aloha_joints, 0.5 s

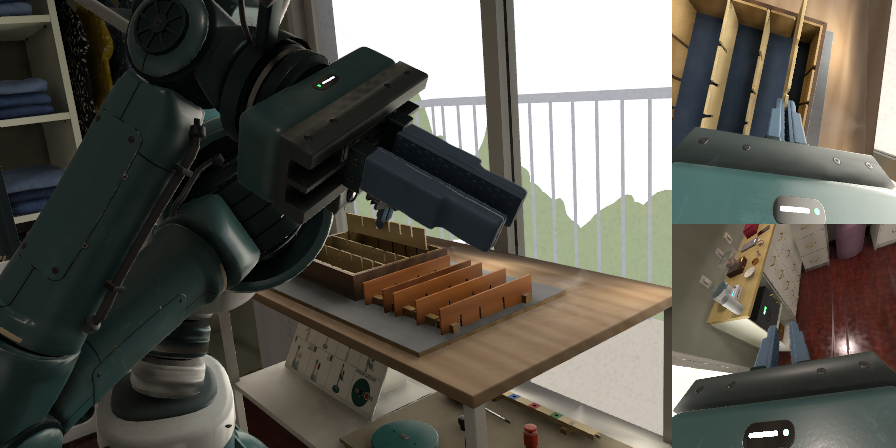R joints 116 145 -51 138 -100 90 44, 125 -575 404, 59 -65 -48, -81 -53 -26, 15. L joints 63 60 -61 68 -136 100 106, 478 597 115, -14 53 -83, 97 26 0, 3. Torso joints 387. Base. Camera -31 -857 479, 25 94 -23, 95 -28 -11
[1.098, 1.046, -1.058, 1.180, -2.379, 1.751, 1.854, 0.02, 2.033, 2.539, -0.893, 2.401, -1.738, 1.571, 0.776, 0.14, 0.387, 0.000, 0.000, 0.000]

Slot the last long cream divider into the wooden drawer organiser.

[1.083, 1.046, -1.059, 1.170, -2.378, 1.729, 1.856, 0.00, 2.032, 2.538, -0.892, 2.402, -1.738, 1.572, 0.778, 0.14, 0.387, 0.000, 0.000, 0.000]
